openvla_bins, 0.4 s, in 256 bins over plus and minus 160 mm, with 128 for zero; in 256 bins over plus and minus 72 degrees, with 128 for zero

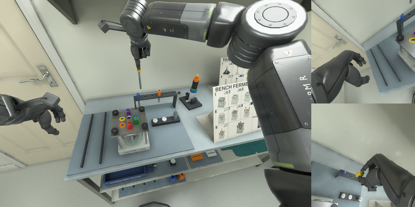R -76 -173 555, 0 73 69, -4 -69 73, 5, tips 15 30 124, 16 58 126, 7 44 63, -10 41 57, -22 41 51. L -338 75 425, -1 73 69, 30 66 -69, 40, tips 15 -19 124, 24 -74 126, 6 -74 125, -10 -40 66, -21 -39 59. Base. Head -13 41. Camera 1403, 1 -73 -68

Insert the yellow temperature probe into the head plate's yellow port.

100 169 73 128 128 128 0 128 128 128 128 128 128 128 128 128 127 130 127 128 128 128 128 128 128 128 128 128 105 128 128 128 128 128 128 128 128 128 128 128 128 128 128 128 128 128 128 128 128
